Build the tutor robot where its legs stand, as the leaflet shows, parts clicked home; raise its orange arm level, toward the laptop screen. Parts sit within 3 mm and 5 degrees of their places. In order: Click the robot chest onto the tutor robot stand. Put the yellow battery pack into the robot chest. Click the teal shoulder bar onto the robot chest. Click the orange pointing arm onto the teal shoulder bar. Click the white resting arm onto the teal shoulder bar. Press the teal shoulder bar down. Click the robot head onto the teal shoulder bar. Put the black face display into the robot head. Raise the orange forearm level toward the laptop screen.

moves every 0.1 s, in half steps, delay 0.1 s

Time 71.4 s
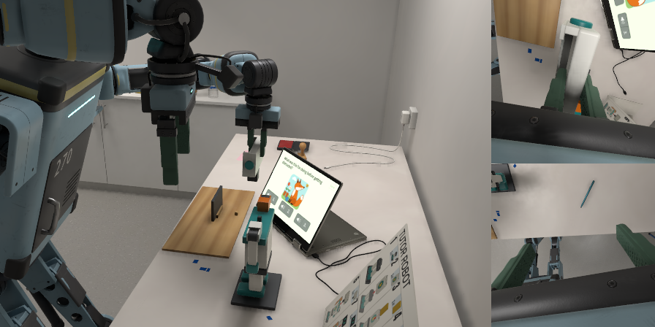C522 R477567410500600499498499400110e407514378 L511609534500600500598500481019e464571597

L525466391
L527484387
L527500387e514484383
L524508393e506486383
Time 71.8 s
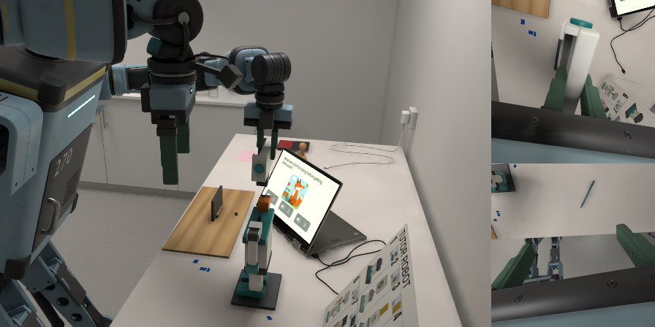C522 R477567410500600499498499400110e407514378 L516603510500600500598500481019e470566573

L519514410
L515522432500500500500
L512526459
L505526483
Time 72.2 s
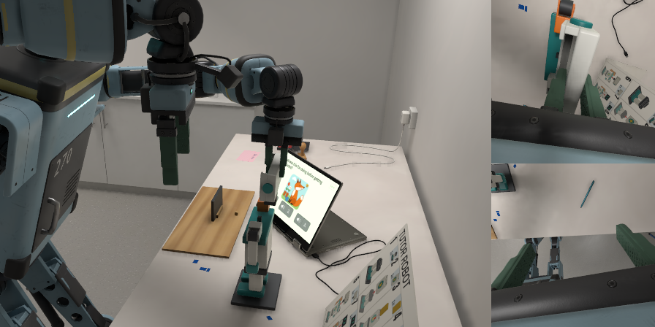C522 R477567410500600499498499400110e407514378 L520607491499600500598501481019e470565548

L503516496
hold
hold
hold
L498502502
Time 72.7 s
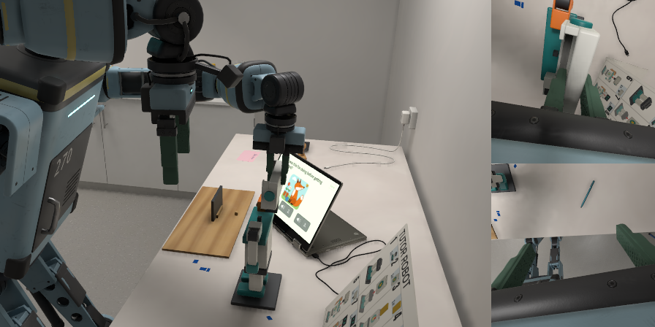C522 R477567410500600499498499400110e407514378 L521609491500600500598500481019e470566547

L493504503
L491504502
L490504500
L490504500
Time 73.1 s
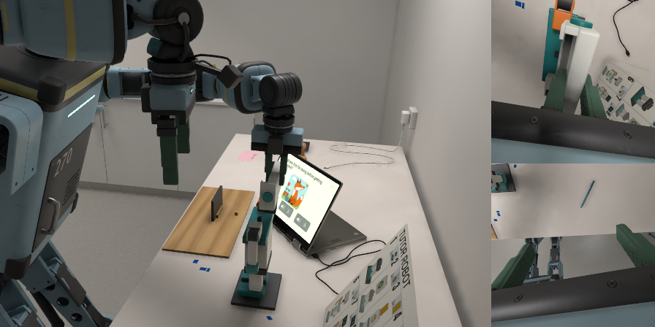C522 R477567410500600499498499400110e407514378 L520610491500600500598500481019e470567549

L489504502500500498500
L489504502
L489504502
L489504502
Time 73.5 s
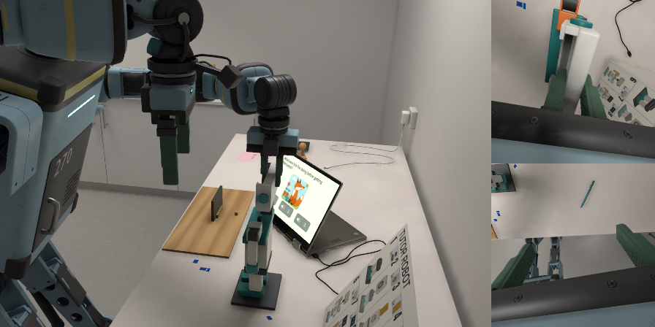C522 R477567410500600499498499400110e407514378 L517611491501600500598499481019e470568552

L489504502
L491504502
L492504500
L492506500
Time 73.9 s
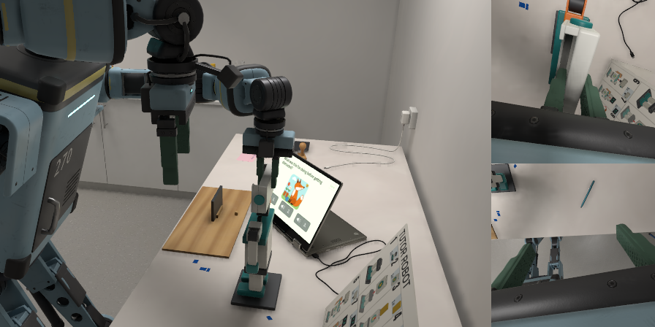C522 R477567410500600499498499400110e407514378 L515612492501600500598499481019e471569554

L492508500
L494508501
L498510502
L500510502
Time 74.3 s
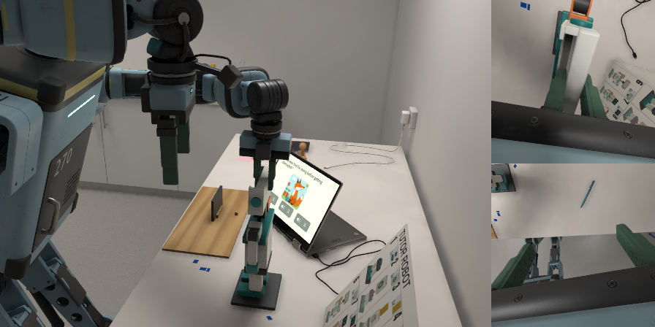C522 R477567410500600499498499400110e407514378 L514614492501600500598499481019e471570556

L500510500
L500512500
L500514500
L500516500
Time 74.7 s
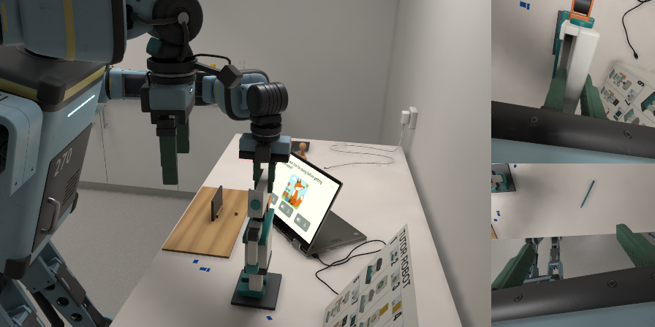C522 R476567410500600499498499400110e407514378 L514615492501600500598499481019e471571556

L500516500
L500518502
L500522502
L500526500
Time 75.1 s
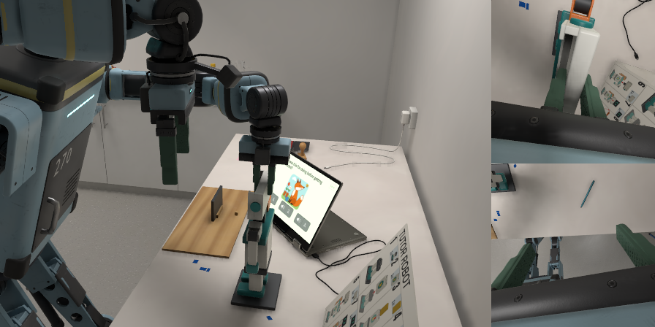C522 R476567410500600499498499400110e407514378 L513616492501600500598499481019e471572556

L502528500502500500500
L500526500e500504500
L502530502
L502532502
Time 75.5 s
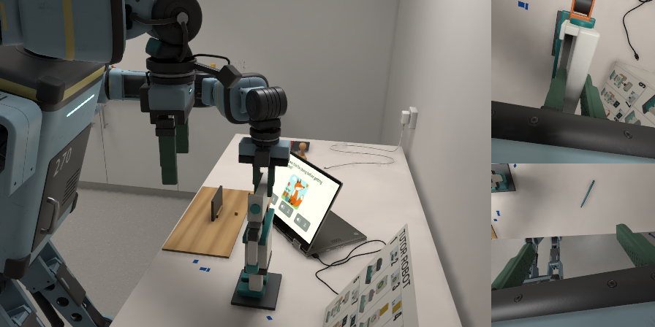C522 R476566410500600499498499400110e407514378 L513617492501600500598499481020e471571556

hold
hold
hold
L502524502
L502514502
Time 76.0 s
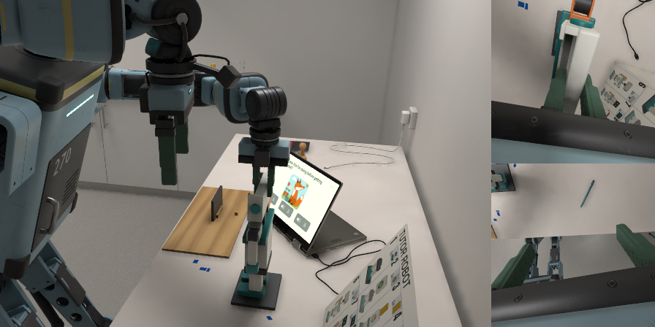C522 R476567410500600499498499400110e407514378 L513617492501600500598499481019e471572556

L502508502
L502502502502500500516
hold
L500498500
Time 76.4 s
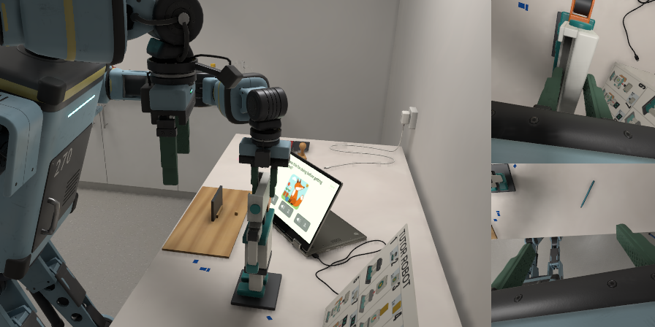C522 R477567410500600499498499400110e407514378 L514618492501600501598499481035e471572556

hold
L498496498
L500482498
L500464502
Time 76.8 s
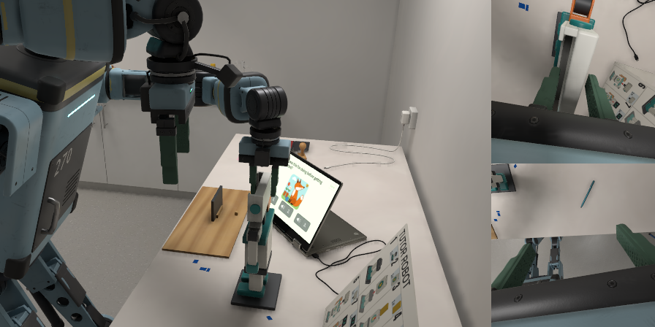C522 R477566410500600499498499400110e407514378 L514616492501600501598499481035e471571556

L495448517
L489442537
L481450568
L474470593e493490602
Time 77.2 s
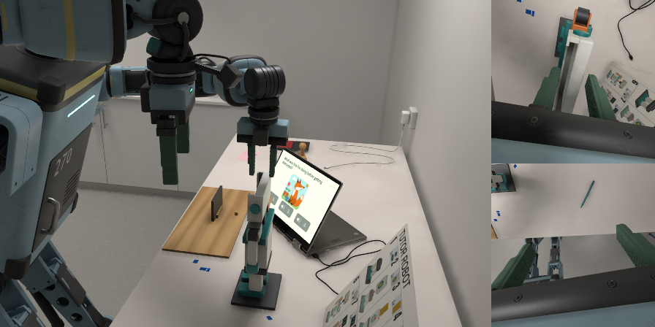C522 R477566410500600499498499400110e407514378 L512605498501600501598499481035e471566560

L469490608e486500615
L469506610e478512614
L468530606500500502500e471524609
L469546600
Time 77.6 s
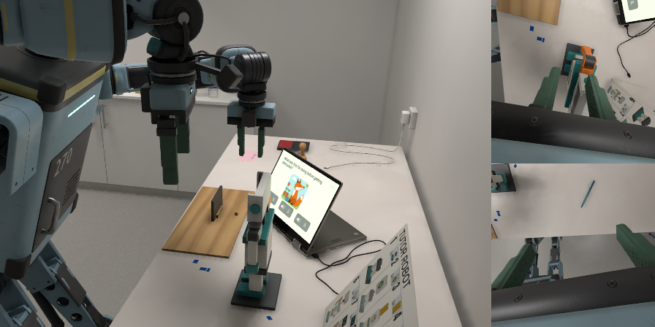C522 R477567410500600499498499400110e407514378 L505604521502600501598498481035e468566583

L472556596
L472560594
L472560594
L470560596
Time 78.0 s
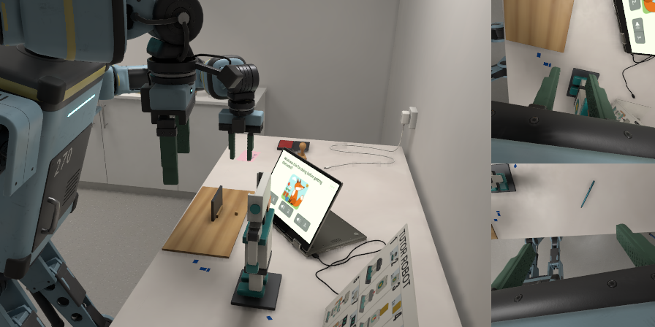C522 R477567410500600499498499400110e407514378 L498618544501600500598499481035e457575609

L472560596e436520578
L472560594e434514571
L472558594
L470558594
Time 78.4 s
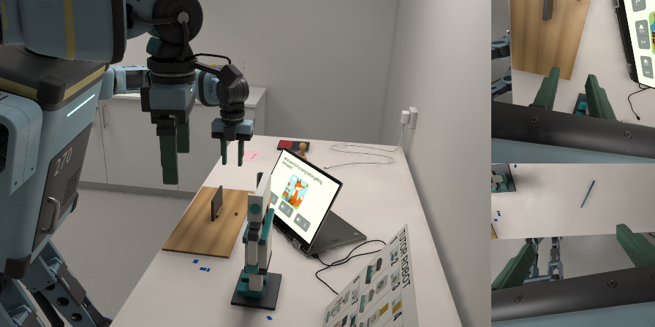C522 R477566410500600499498499400110e407514378 L492631565501600500598499481035e442579624

L470560596
L470560594
L472556592
L473554587
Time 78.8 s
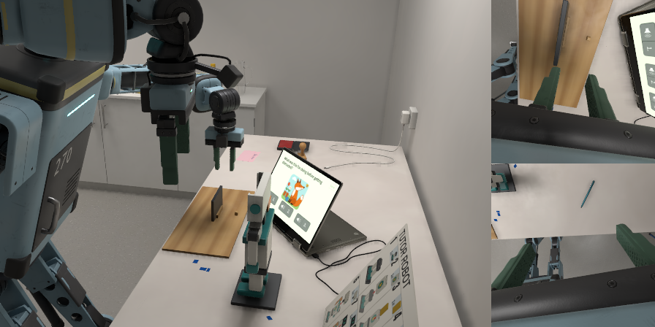C522 R477567410500600499498499400110e407514378 L485644585500600500598500481035e426581635

L479554565
L488554544
L494542523
L496530509
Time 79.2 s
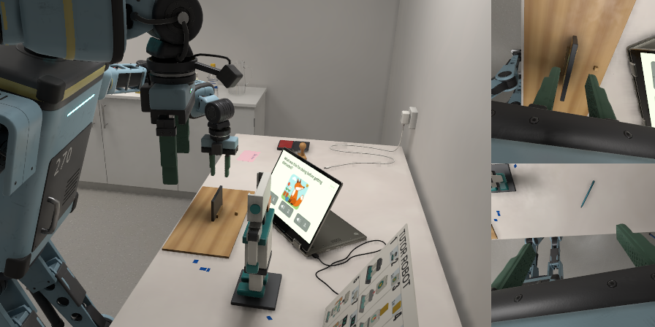C522 R477567410500600499498499400110e407514378 L482654596500600500598500481035e420582638

L498516502
hold
hold
L499512486
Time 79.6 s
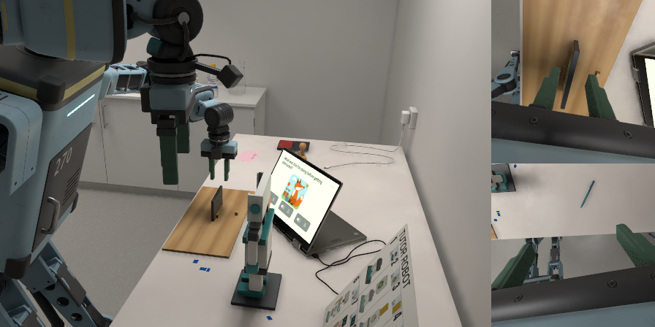C522 R477567410500600499498499400110e407514378 L482657596501600500598499481035e419583638

L497526471
L495538464e520512490
L494544466500500498500
L496538479
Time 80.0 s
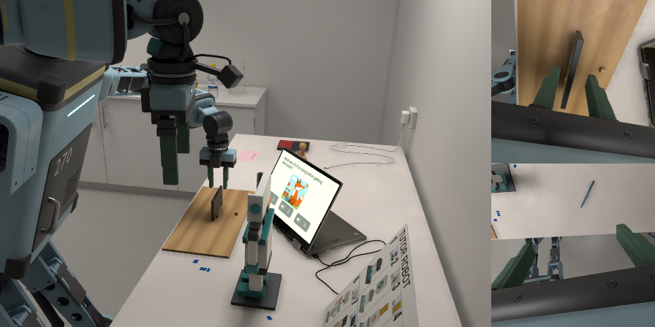C522 R477567410500600499498499400110e407514378 L481664590501600500598499482035e423586636

L498528491
L498516500
L500506500500500500465
hold
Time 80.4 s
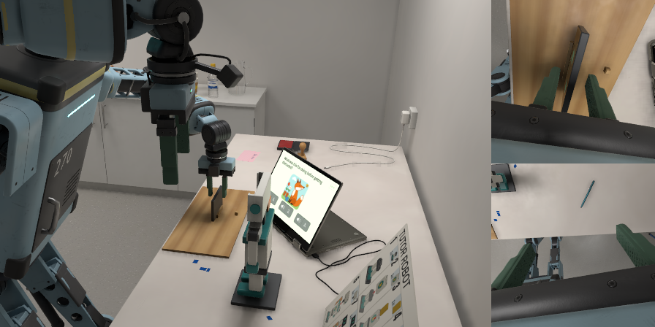C522 R477567410500600499498499400110e407514378 L481668589501600500598499482026e424588635

hold
hold
L500496500
L500482500
